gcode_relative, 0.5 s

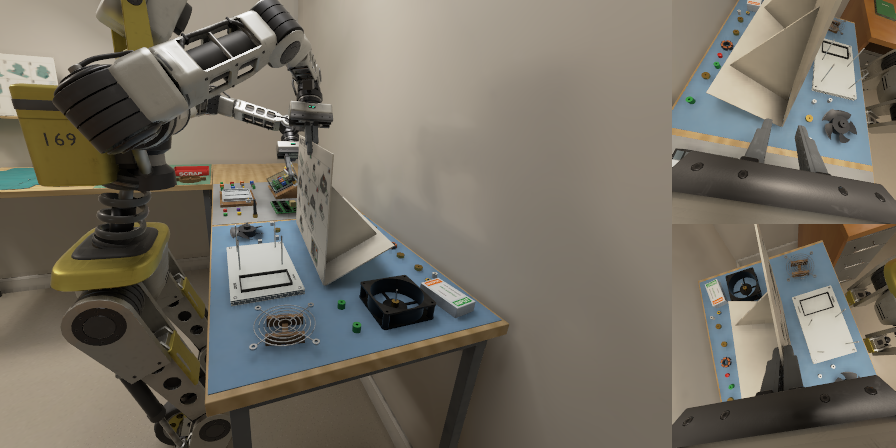R 401 59 294, -6 -48 -88, -100 6 3, 3. L 416 324 177, 1 -68 -73, -100 -2 0, 33. Base. Camera 190 -723 399, 32 88 -36, 94 -33 5

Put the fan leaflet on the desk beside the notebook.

T1 G91 G1 X7.7 Y-53.6 Z62.0 A0.0 B0.0 C0.0 S0.0
